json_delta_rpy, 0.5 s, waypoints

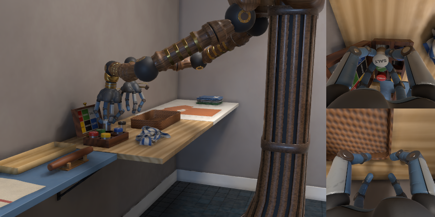R 817 -225 111, 0 0 -100, 72 69 0, 79, tips 0 -50 179, 49 0 178, 0 49 179, -49 0 178. L 798 105 100, 12 0 -99, -72 -69 -8, 42, tips 0 31 178, 30 0 178, 0 -31 178, -32 1 178. Base. Camera -209 1913 494, 35 -92 -16, -93 -36 1

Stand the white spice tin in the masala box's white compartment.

{"right": {"position": {"x": 0.1, "y": 0.3, "z": -0.1}, "thumb": {"thumb_x": 0.0, "thumb_y": 0.5, "thumb_z": 0.1}, "index": {"index_x": 0.1, "index_y": 0.0, "index_z": -0.1}, "middle": {"middle_x": 0.0, "middle_y": -0.3, "middle_z": 0.0}, "ring": {"ring_x": -0.1, "ring_y": 0.0, "ring_z": -0.1}}, "left": {"position": {"x": 0.3, "y": -0.2, "z": -16.4}, "rotation": {"roll": 0.1, "pitch": -0.2, "yaw": 0.0}, "grip": 0.14, "thumb": {"thumb_x": 0.0, "thumb_y": -6.2, "thumb_z": -2.5}, "index": {"index_x": -9.4, "index_y": 0.0, "index_z": -3.8}, "middle": {"middle_x": 0.0, "middle_y": 9.7, "middle_z": -4.0}, "ring": {"ring_x": 9.9, "ring_y": -0.2, "ring_z": -4.0}}, "base": {"forward": 0.0, "left": -0.1, "turn_left": 0.0}}
